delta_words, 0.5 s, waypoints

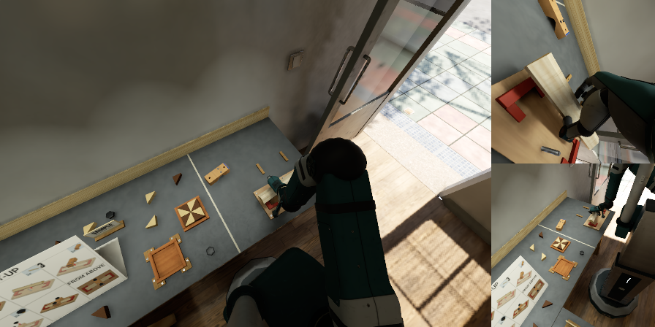R 156 861 365, 33 91 25, -56 -2 83, 28, tips 15 15 109, 18 72 108, 6 46 63. Base. Head 53 60. Camera 955, 0 87 50, 100 0 0

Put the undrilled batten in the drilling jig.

R right 51 away 14 cw 6 close 15t502517495i502484493m500500500 B500500500
